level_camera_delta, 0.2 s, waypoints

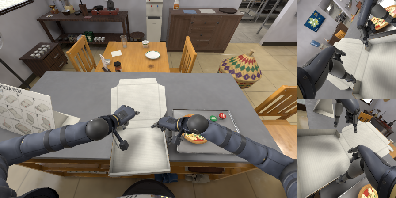R 61 584 253, -19 98 -12, -70 -5 71, 72, tips 15 -12 123, 15 106 124, 7 44 74, -10 40 66, -21 39 59. L -86 537 309, 2 95 32, -66 26 -70, 62, tips 15 7 125, 15 -96 126, 6 -44 74, -10 -40 66, -21 -39 60. Base. Camera 679, 0 77 64, 100 0 0

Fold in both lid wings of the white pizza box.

R470505483509489488499t500500500i500500500m500500500r500500500l501500500 L488486508495485492501t500500500i499496499m500500500r500500500l500500500 B500500500
